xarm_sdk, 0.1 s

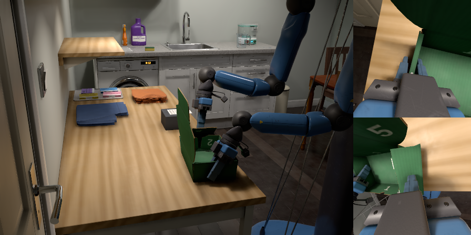R 509 -151 102, 18 30 -94, 2 -95 -30, 0. L 546 126 28, 54 16 -83, 5 -99 -16, 24. Base. Camera 880 1118 626, -19 -92 -34, -98 20 1
right.set_servo_cartesian([509.4, -151.1, 102.0, -162.3, -10.3, -1.9])
right.set_gripper_position(0)
left.set_servo_cartesian([545.9, 125.6, 27.8, -169.3, -32.8, -2.7])
left.set_gripper_position(219)
base.move(0.0, 0.0, 0.0)

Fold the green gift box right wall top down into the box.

right.set_servo_cartesian([510.6, -151.2, 100.7, -162.3, -10.2, -1.8])
right.set_gripper_position(355)
left.set_servo_cartesian([546.5, 127.3, 19.4, -168.5, -33.8, -2.4])
left.set_gripper_position(211)
base.move(-0.1, -0.1, 0.0)
